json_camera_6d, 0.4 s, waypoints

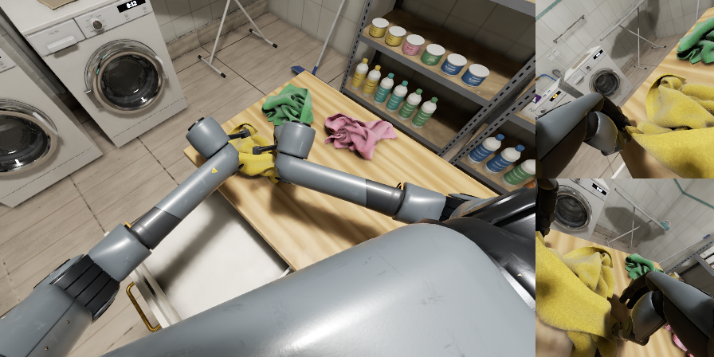R 40 -79 776, -1 50 86, -5 -86 50, 35, tips 16 21 123, 26 73 124, 6 73 124, -15 73 121. L -161 -79 765, 1 50 86, 45 77 -45, 0, tips 17 -44 121, 24 -56 124, 6 -55 123, -13 -51 121. Base. Head -22 60. Camera 1483, 0 -50 -87
{"right": {"position": [0.040, -0.079, 0.776], "rotation": [-0.999, 0.042, -0.031, -0.052, -0.864, 0.501], "gripper": 0.035, "thumb": [0.016, 0.021, 0.123], "index": [0.026, 0.073, 0.124], "middle": [0.006, 0.073, 0.124], "ring": [-0.015, 0.073, 0.121]}, "left": {"position": [-0.161, -0.079, 0.765], "rotation": [0.891, -0.394, 0.224, 0.453, 0.768, -0.453], "gripper": 0.000, "thumb": [0.017, -0.044, 0.121], "index": [0.024, -0.056, 0.124], "middle": [0.006, -0.055, 0.123], "ring": [-0.013, -0.051, 0.121]}, "base": [0.000, 0.000, 0.000], "head": [-0.383, 1.048]}

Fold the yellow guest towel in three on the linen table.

{"right": {"position": [0.040, -0.064, 0.802], "rotation": [-0.999, 0.042, -0.030, -0.051, -0.864, 0.500], "gripper": 0.036, "thumb": [0.017, 0.021, 0.123], "index": [0.025, 0.073, 0.124], "middle": [0.006, 0.073, 0.124], "ring": [-0.014, 0.073, 0.121]}, "left": {"position": [-0.161, -0.079, 0.765], "rotation": [0.891, -0.394, 0.224, 0.453, 0.768, -0.453], "gripper": 0.000, "thumb": [0.020, -0.065, 0.111], "index": [0.023, -0.040, 0.117], "middle": [0.006, -0.050, 0.121], "ring": [-0.013, -0.052, 0.121]}, "base": [0.000, 0.000, 0.000], "head": [-0.382, 1.047]}
